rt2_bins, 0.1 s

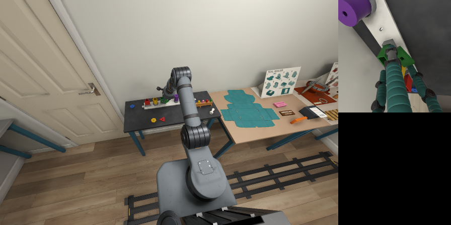R 769 73 115, 42 16 -89, -85 -29 -45, 60. Base. Head -9 52. Camera 15 157 883, 61 -10 -79, -16 -99 0

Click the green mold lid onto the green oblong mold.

0 138 131 133 128 128 116 156 128 128 128 128 128
